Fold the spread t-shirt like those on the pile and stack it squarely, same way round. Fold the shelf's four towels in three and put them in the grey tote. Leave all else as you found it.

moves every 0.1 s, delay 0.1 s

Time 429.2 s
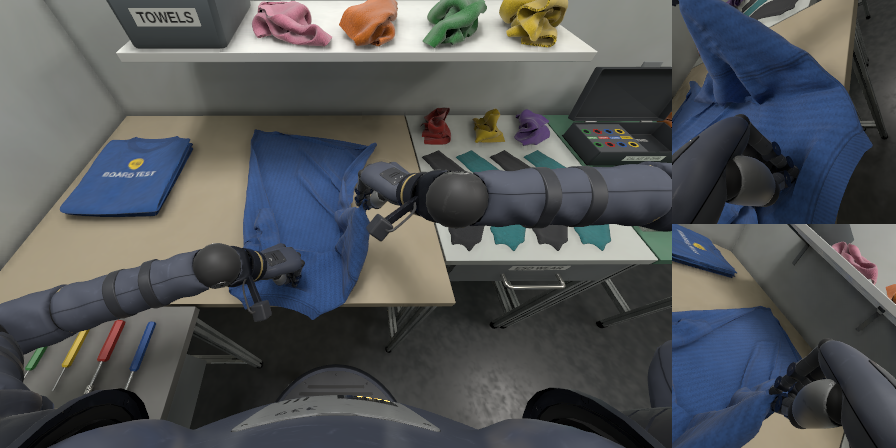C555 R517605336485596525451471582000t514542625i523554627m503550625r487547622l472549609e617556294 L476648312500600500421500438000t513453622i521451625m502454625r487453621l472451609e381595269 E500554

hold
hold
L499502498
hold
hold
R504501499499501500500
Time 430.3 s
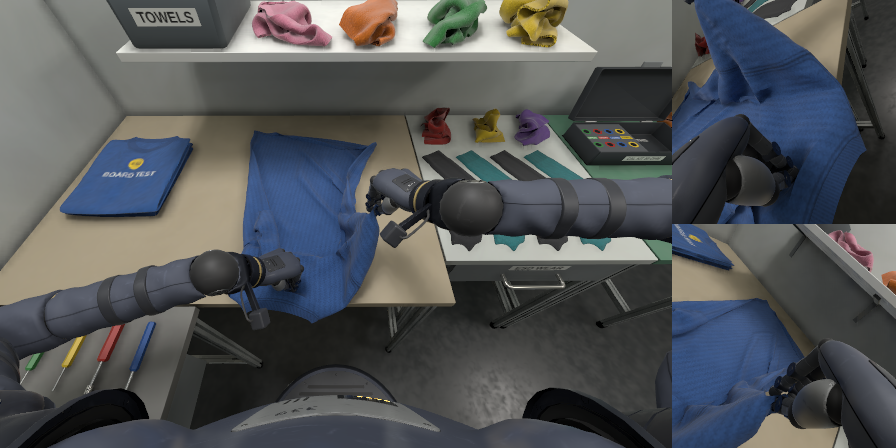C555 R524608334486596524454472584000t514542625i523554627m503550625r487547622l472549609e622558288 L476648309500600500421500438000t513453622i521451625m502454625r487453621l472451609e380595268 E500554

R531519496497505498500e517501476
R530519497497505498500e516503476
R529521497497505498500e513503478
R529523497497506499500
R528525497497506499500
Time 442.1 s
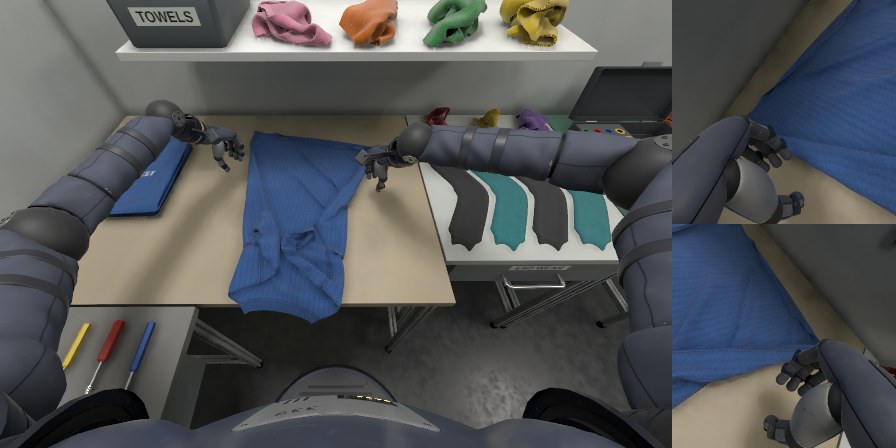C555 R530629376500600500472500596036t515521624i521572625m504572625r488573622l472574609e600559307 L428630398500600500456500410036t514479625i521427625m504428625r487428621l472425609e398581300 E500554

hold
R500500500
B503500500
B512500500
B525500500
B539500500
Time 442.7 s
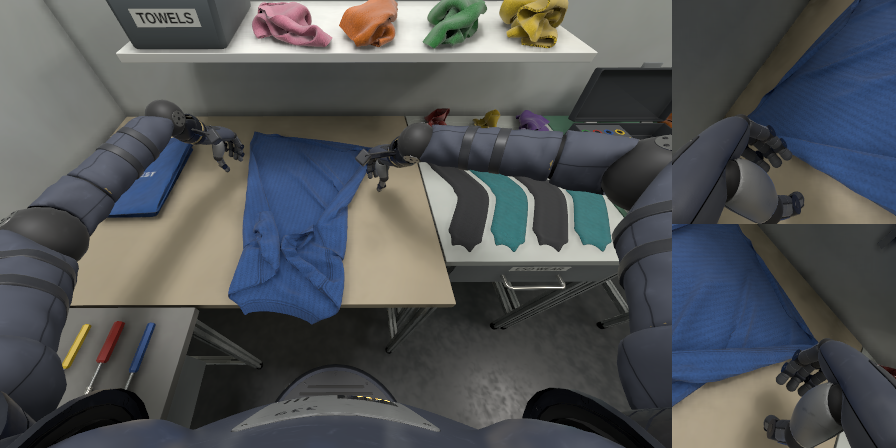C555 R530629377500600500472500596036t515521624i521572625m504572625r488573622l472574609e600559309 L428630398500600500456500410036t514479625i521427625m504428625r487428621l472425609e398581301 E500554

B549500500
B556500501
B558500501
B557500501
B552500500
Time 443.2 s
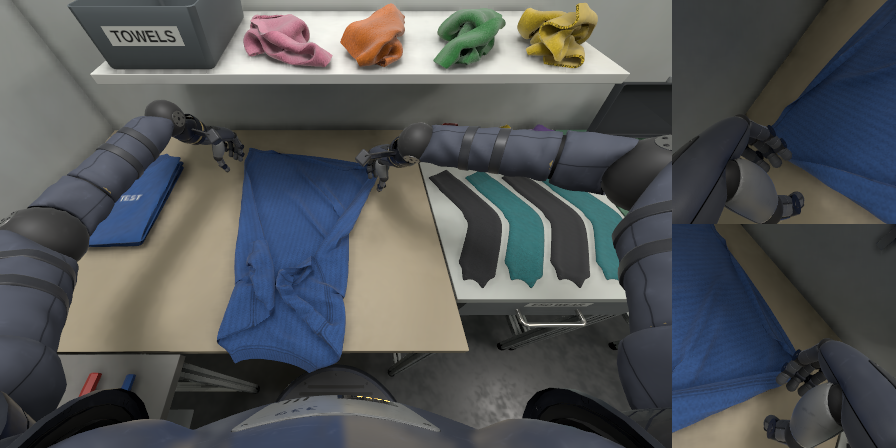C555 R530629376500600500472500596036t515521624i521572625m504572625r488573622l472574609e600559307 L428630398500600500456500410036t514479625i521427625m504428625r487428621l472425609e398581299 E500554

B543500500
B531500500
B518500500
hold
hold
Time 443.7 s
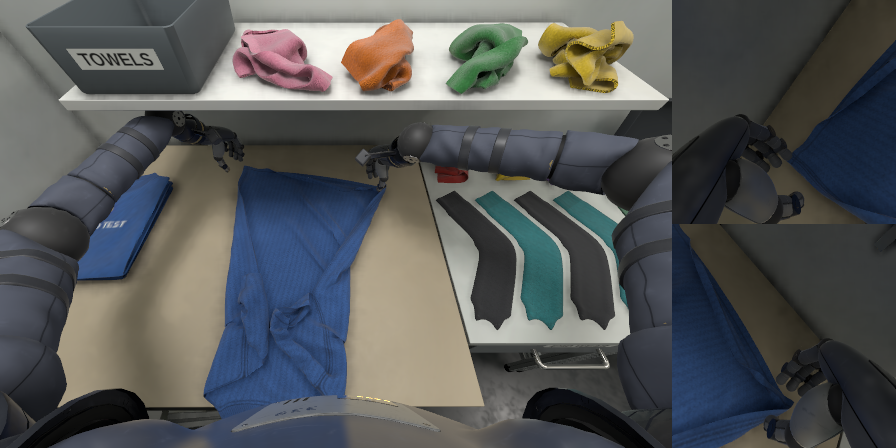C555 R530630376500600500472500596036t515521624i521572625m504572625r488573622l472574609e600558306 L428631397500600499456499410036t514479625i521427625m504428625r487428621l472425609e398581298 E500554

hold
hold
hold
hold
hold
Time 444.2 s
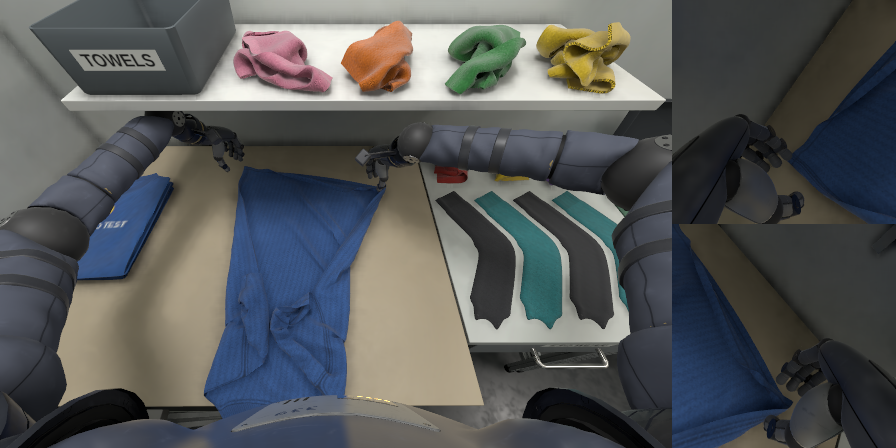C555 R530629377500600500472500596036t515521624i521572625m504572625r488573622l472574609e600559307 L428630398500600500456500410036t514479625i521427625m504428625r487428621l472425609e398581299 E500554

hold
R501503502 L502502501500501500500
R501507505500501500500 L505506504500503500500
R501513508500502500500 L508511507500506500500
R502517510500502500500 L510515508500508500500
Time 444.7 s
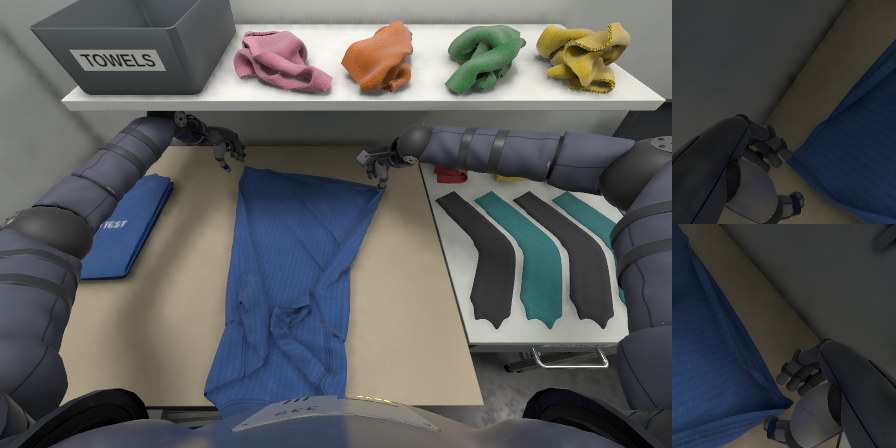C555 R530630377500600500472500596036t515521624i521572625m504572625r488573622l472574609e599559307 L428631398500600500455500411036t514479625i521427625m504428625r487428621l472425609e400581301 E500554

R502522509500503500500 L510520508500508500500
R501526507 L508524507500508500500
R501526504 L505525505
R500523502501501500500 L503523503501502500500
R500517501e495507501 L501518501
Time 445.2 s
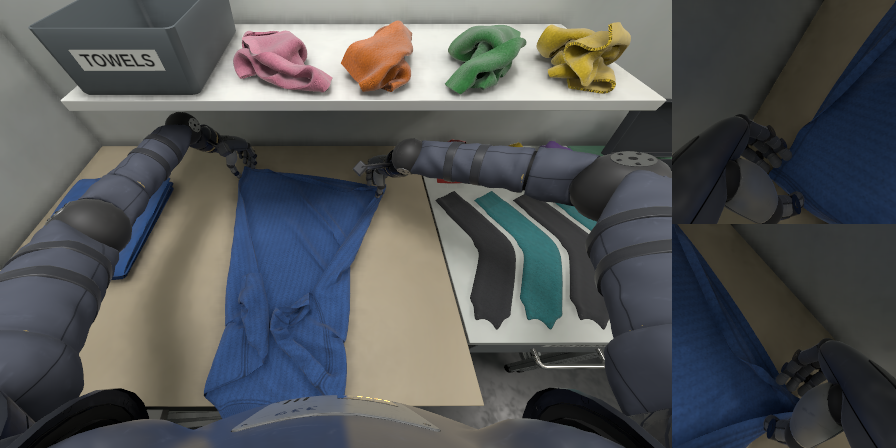C555 R531643382500600500476500597036t515521624i521572625m504572625r488573622l472574609e595567308 L433643402500600500443500418036t514479625i521427625m504428625r487428621l472425609e411584306 E500554

R500512500 L500512500
L500505500
hold
L500503500t501500500
R500503500
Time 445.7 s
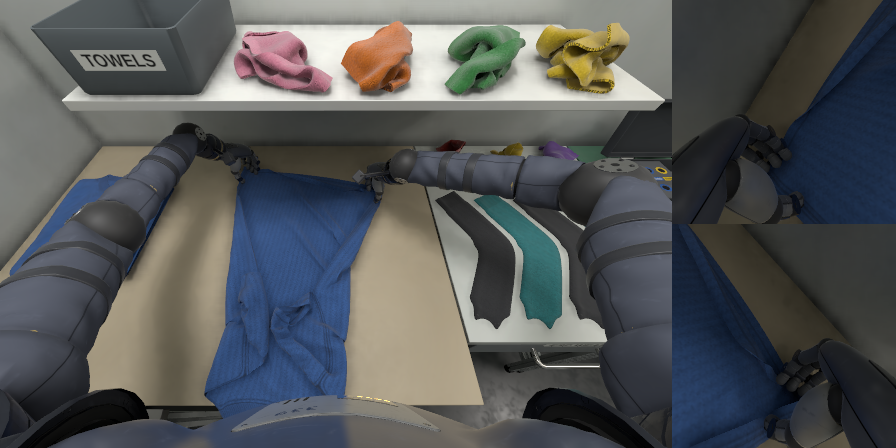C555 R531648382500600501477499597036t515522624i521572625m504572625r488573622l472574609e594569309 L433648403500600501442501418036t514479625i521427625m504428625r487428621l472425609e414586307 E500554

Li500501500
Rt500503500i500496500m500496500r500495500l501495500 Lt501495500i500504500m500503501r500504500l500504500
Rt500504500i500495500l501494500 Lt501494500i500505500m500504501l500505500
Ri500495500m500495500r500494500 Li500505500m500504500r500504500l500505500
Ri500495500m500495500r500494500l500495500 Lt500495500i500505500m500505500r500504500l500505500
Rt500504500i500495500m500495500r500494500l500495500 Lt500495500i500505500m500505500r500504500l500505500
Ri500494500m500495500r500494500 Lt500495500i500506500m500505500r500504500l500505500
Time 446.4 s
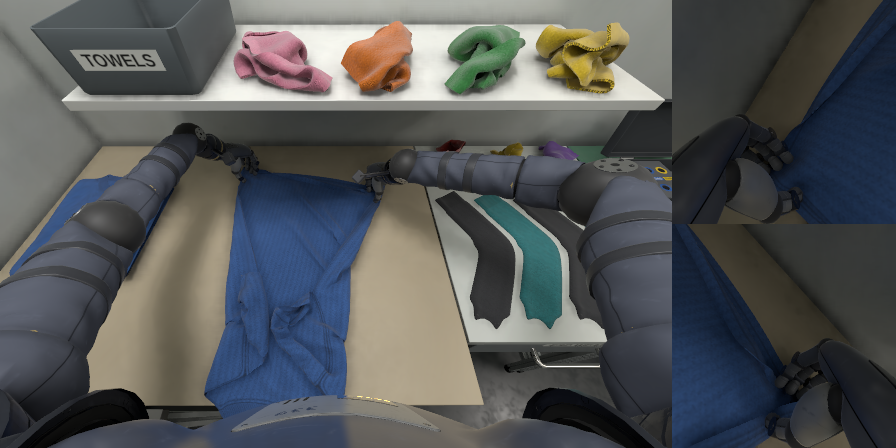C555 R531648382500600501477499597029t515524624i521567626m504567625r488567622l473568609e594569309 L433648403500600501442501418026t515474625i521433626m504433625r487432621l472431609e414586307 E500554

Rt500504500i500494500m500495500r500494500l500496500 Lt500495500i500506500m500505500r500504500l500505500
Rt500504500i500494500m500495500r500494500l500496500 Lt500495500i500506500m500505500r500504500l500505500
Rt500505500i500494500m500495500r500494500l500496500 Lt500494500i500506500m500505500r500504500l500505500
Rt500505500i500493500m500495500r500494500l500496500 Lt500494500i500506500m500505500r500504500l500505500
Rt501506500i500493499m500495500r500494500l500496500 Lt500493500i500507500m500505500r500504500l500506500
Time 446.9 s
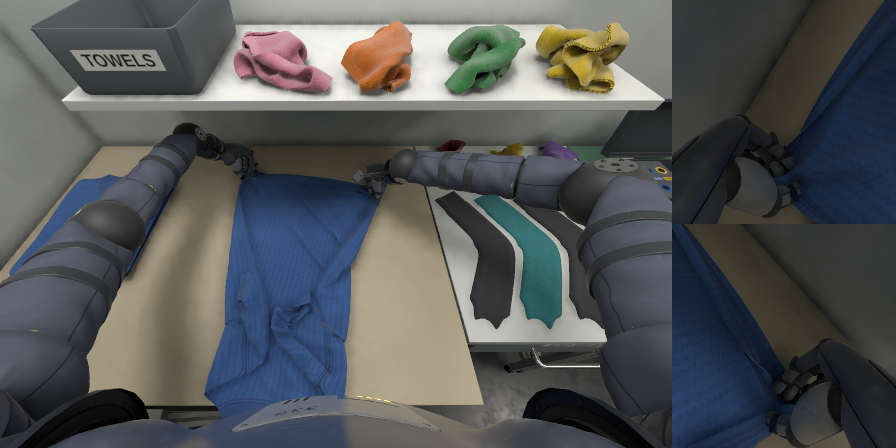C555 R531647382500600501477499597018t514527624i521559626m504560625r488557622l473561609e593569309 L433648403500600501442501418012t515468625i521441626m504441625r487438621l472439609e414586307 E500554

Rt501506500i500493499m500495500r500494499l500496500 Lt500493499i500507499m500505500r500504500l501506500
Rt500507500i500493499m500495500r500494499l500495500 Lt500492499i500508499m500505500r500504500l501506500
Rt500507500m500495500r500495499l500495500 Lt500492499i500507498m500505499r500504500l500506500
Rt500508500i500495499m500494500l500495500 Lt500496499i499507498m500506499r500505500l500505500
Rt500509499m500494499r500498500l500495500 Li499505498m500506499r500505500
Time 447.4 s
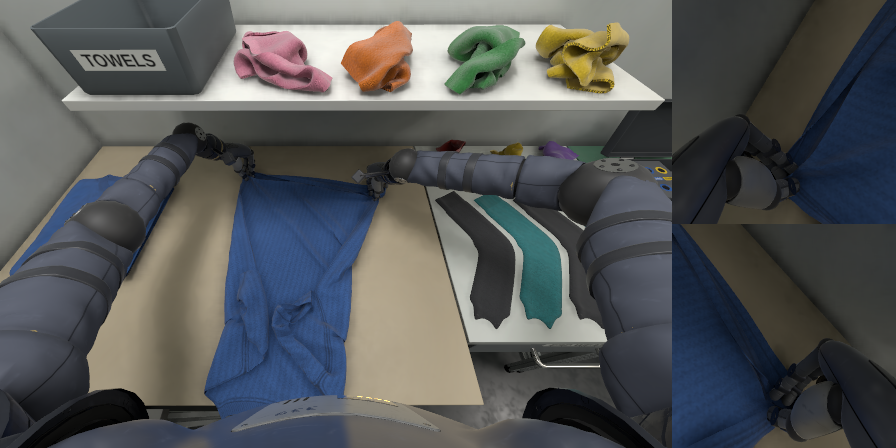C555 R531647382500600501477499597005t515532625i521551626m504553626r488549621l472555609e594569310 L433648403500600501442501418002t515464626i522447626m504446626r487444621l472447609e414586307 E500554

Rt501511497i499495498m500497498l500496500 Lm500507499r500505500
Rt502524491i498488495m501493496 Lt501486496i499506498m500502498r500506500
Rt504534484i498483492m501491495 Lt502472490i499512495m500505496
Rt504535482i498481491m501489495 Lt504460482i498519491m501508494
Lt505458479i497521489m501510494
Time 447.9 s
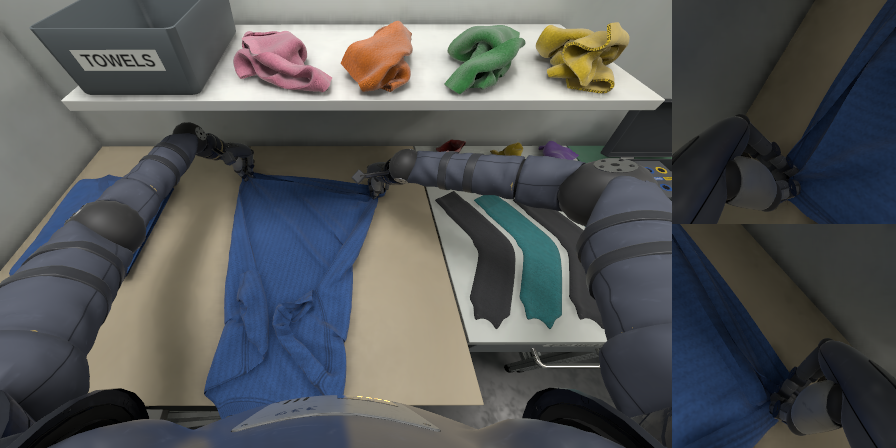C555 R531647382500600501477499597000t515538624i518547624m504550625r488547622l472549609e593569309 L433648403500600501442501418001t515465626i521450626m504448626r487452622l472451609e414586307 E500554

Li496522489
hold
Rm500489494
hold
Ri497483491
hold
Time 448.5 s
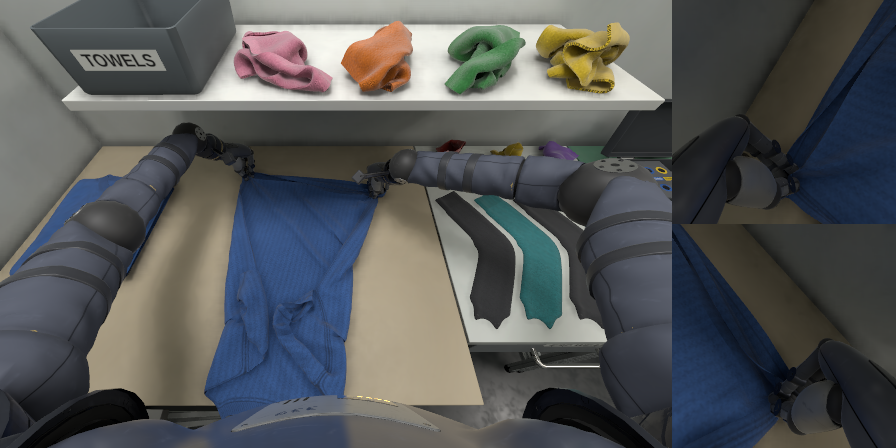C555 R531648382500600501477499597000t515540624i522546624m503549626r488547622l472549609e594569309 L433648403500600501442501418000t515463625i522448626m505448625r487452622l472451609e414586307 E500554

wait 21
R502498502 L500499501
R503494503502500500500 L500494501501500499500
R504490505504500501500 L500490502503499498500
R505487505505500502500 L500487501505499497500
R508488507507501502500 L502489501506498496500
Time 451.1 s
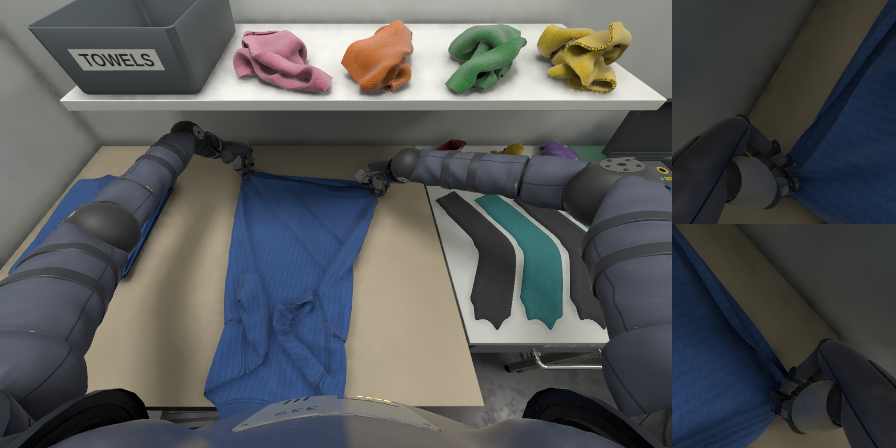C555 R532645383499600503477497597000t514541624i521547625m502549626r488547621l472549609e595568308 L433645403501600502443503418000t515463625i522448626m505448625r487452622l472451609e412586305 E500554

R510493509508502501500 L503493503507497495500
R512497512508502501500 L505495505507496496500
R513497514507502502500 L506497505507496496500
R514498514507502502500 L506498505506496496500
R513498513507502502500 L506498504505497496500
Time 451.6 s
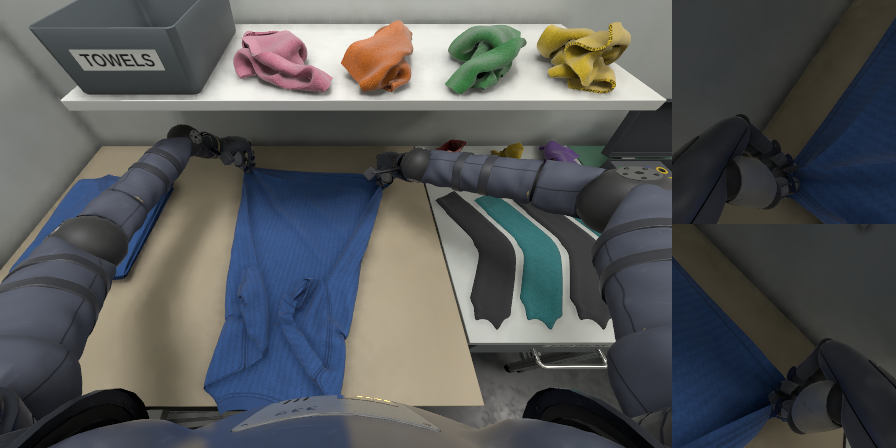C555 R537642388497599516479484596000t514541624i521547625m502549626r488547622l472549609e599570305 L435642405508599514447516416000t515463625i522448626m505448625r487452622l472451609e407589301 E500554

R510499510505501501500 L505499504504498497500
R507501507503501501500 L504500503503498498500
hold
R502500501
hold
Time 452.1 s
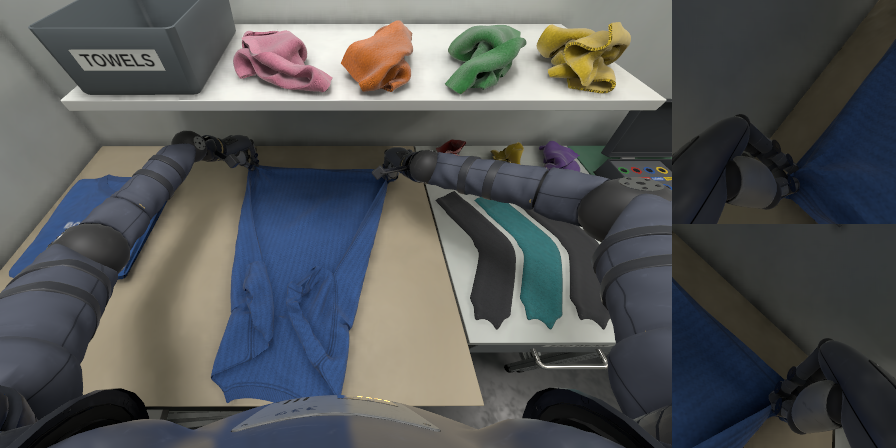C555 R542641394495597524482475595000t514542624i521547625m502549626r488547622l472549609e601573304 L438641407512597522453525415000t515463625i522448626m505448625r487452622l472451609e407591300 E500554

L500500500
R500500500
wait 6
R499498501500499500500 L501498500
R498495501500497500500 L502496500500501500500
R496492502500496500500 L504493500500502500500
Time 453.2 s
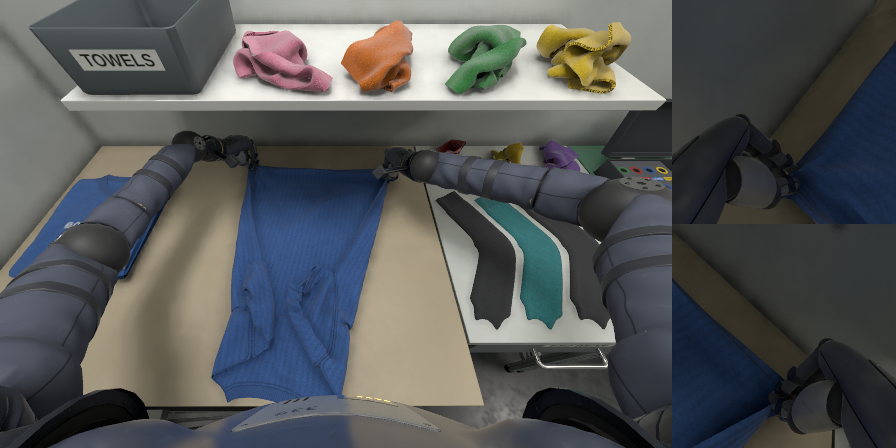C555 R542641394495597524482475595000t514542624i521547625m502549626r488547622l472549609e601572304 L438641407512597522453525415000t515463625i522448626m505448625r487452622l472451609e407591300 E500554

R494490502500495500500e498489504 L507490500500502500500
R491489502500493500500e497486505 L509488500500502500500
R490488503500492500500 L510489500500503500500
R489489503500492500500 L512490501500503500500
R488490504500491500500 L514490501500504500500
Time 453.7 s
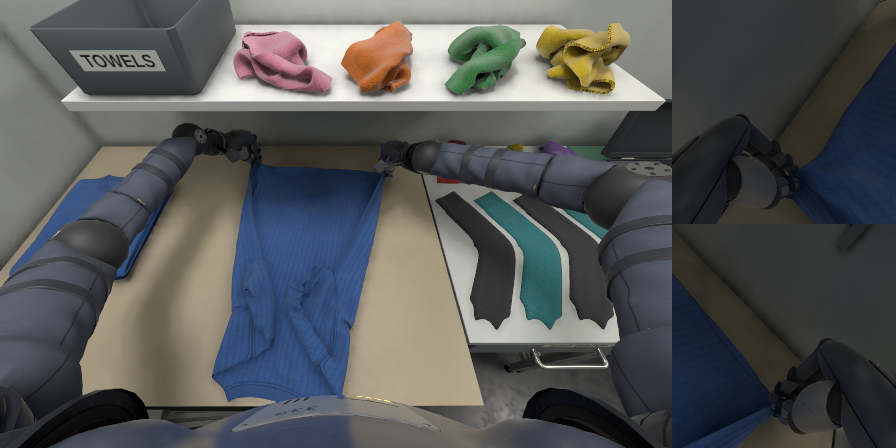C555 R539637395493597524473475593000t514542624i521547625m502549626r488547622l472549609e600567306 L441637407513597521450525417000t515463625i522448626m505448625r487452622l472451609e407590301 E500554

R487492504500491500500 L514491500500504500500
R485492504500492500500 L515492500500504500500e502494505
R484493504500492500500 L516493500500504500500
R483494504500492500500 L517493501500504500500
R483496504500493500500 L519496500500504500500
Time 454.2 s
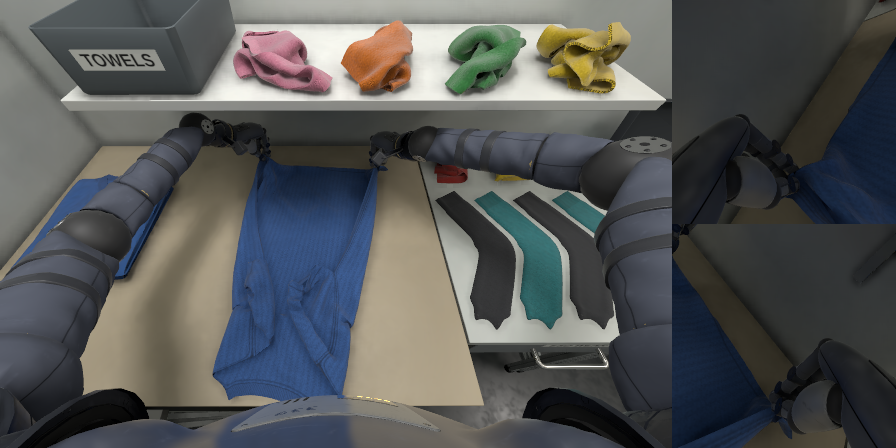C555 R531631397489597522458475587000t514542624i521547625m502549626r488547622l472549609e595560310 L449631408514597520444525421000t515463625i522448626m505448625r487452622l472451609e409587304 E500554

R482499504500494500500e481490509 L520499500500505500500
R480504505500495500500 L520504500500505500500
R478508505500495500500 L522508500500505500500
R479511505500496500500 L521512499500505500500
R481513504501497500500e484519504 L520513499500506500500
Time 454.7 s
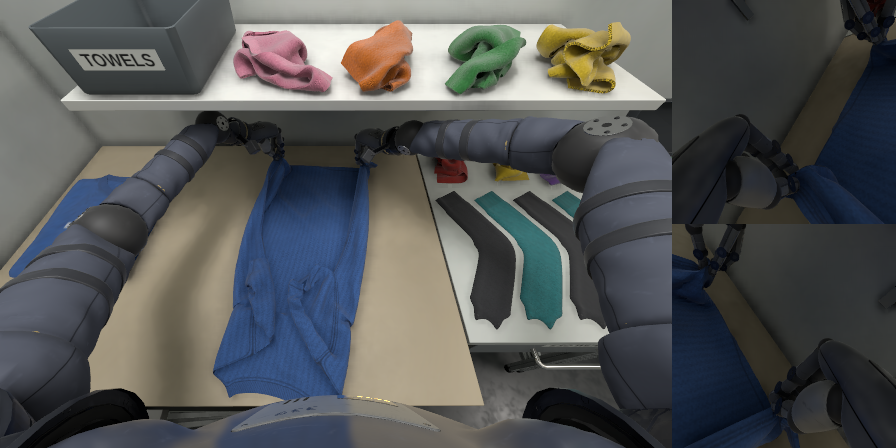C555 R520632400487597521447475581000t514542624i521547625m502549626r488547622l472549609e584557314 L461632408516597519437525427000t515463625i522448626m505448625r487452622l472451609e415587307 E500554

R482515502 L518514499500505500500
R485516502 L516515499500503500500
R487516502 L513517499500502500500
R490516502500500500500 L510516499501502500500
R493512501 L507513499501502500500
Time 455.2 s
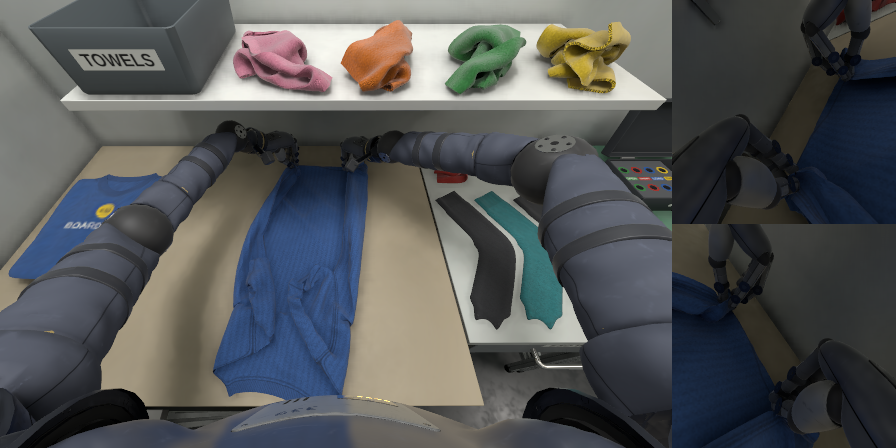C555 R511640402486597521445475580000t514542624i521547625m502549626r488547622l472549609e576565316 L470640407518597517431525432000t515463625i522448626m505448625r487452622l472451609e423590308 E500554

R496508501 L504509499
R498504500 L502504499
hold
hold
R500500500
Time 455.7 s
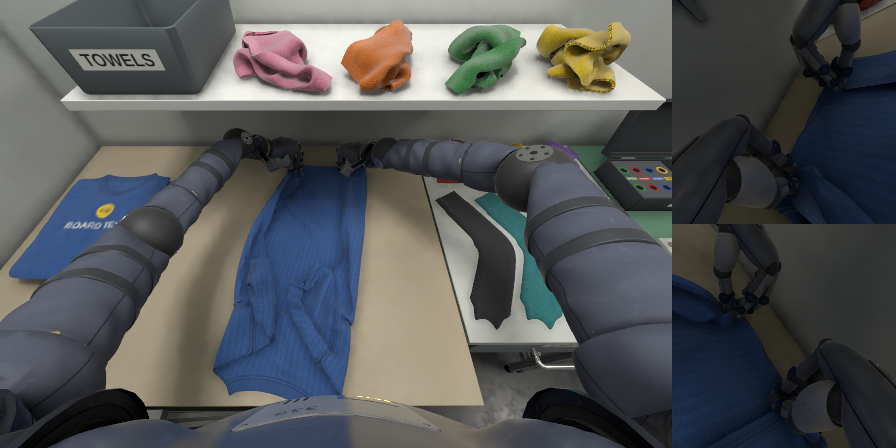C555 R509644402486597521445475580000t514542623i521548625m502549626r488547622l472549609e572569316 L472644407518597518430525433000t515463625i522448626m505448625r487452622l472451609e426591308 E500554

Rt505531484
Rt503520491i499494497m502496497r500504500l499506501 L500499500
R499500500t501497499i500510501m502510499r499513501l498514501 L500498499501500501500
R498501500t501482501i501518501m501517500r499522501l500521501 L499496499502499502500
R497501500t500477502i500518501m501516500r500521500l501516500 L498494499502498503500
R497501500t500481502i499515500m501514501r501513499 L498492499503498503500
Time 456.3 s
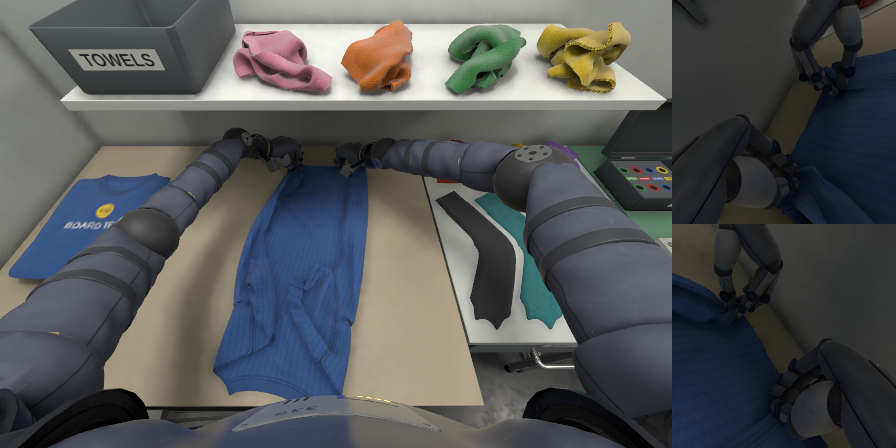C555 R508644402486597521445475580011t515535624i522559626m503561625r487563622l471565610e572569316 L472643406516597520430525433000t515463625i522448626m505448625r487452622l472451609e424592308 E500554

Rt500492500i499508499m501508500r501506499l501506499 L500491499504498503500
R499500500t500499500e501504498 L500493498504497504500
Re502507498 L501494499504497504500
L501494499503498504500
R500499500 L502494499503498504500
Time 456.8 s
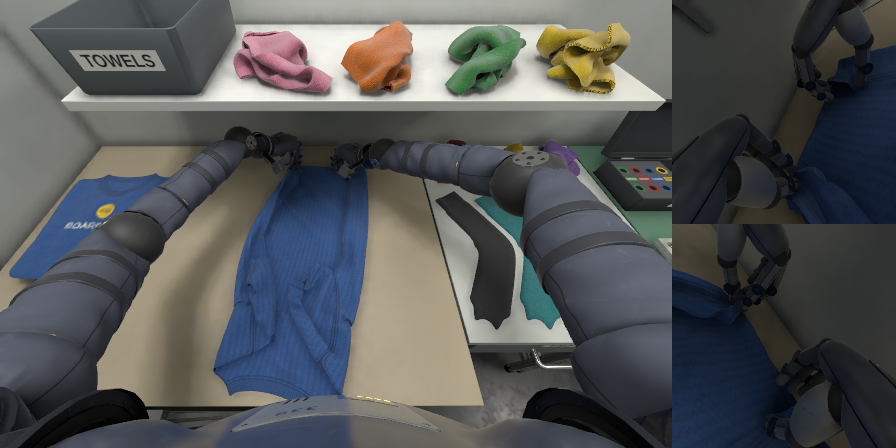C555 R507645402486597521445475580034t515522625i521571625m504572625r488572621l472574609e572571316 L472639406509596526432525431000t515463625i522448626m505448625r487452622l472451609e419592306 E500554

R500498501 L501494499504498504500e493496500
R500498500 L501495499504498504500
R500497500500501500500 L502495500504498504500
R500497500 L503496499503498504500
R500497500 L502496499503498504500
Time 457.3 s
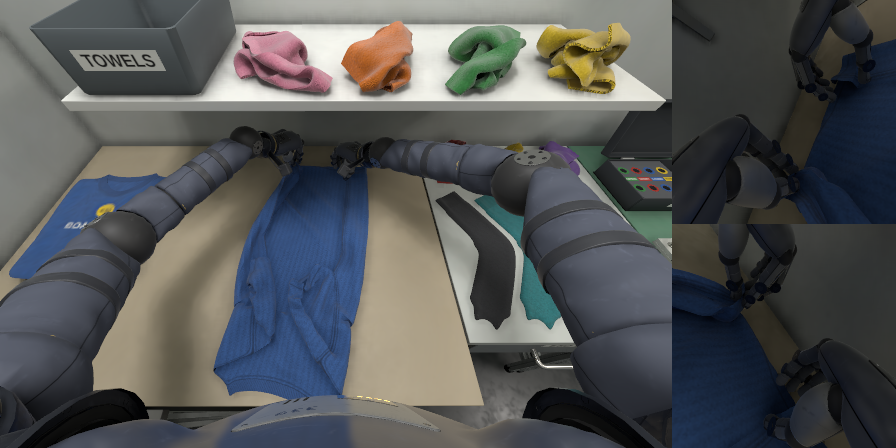C555 R507644402486597521446475580034t515522625i521571625m504572625r488572621l472574609e572571316 L472636406499594533432524430000t515463625i522448626m505448625r487452622l472451609e416590305 E500554

R500497500 L502497499504498504500
R500496500 L503498500504498505500
R500496500500501500500 L503498500503498505500
R501497500 L503499499503498504500
R501497500499501500500 L503500499504498504500
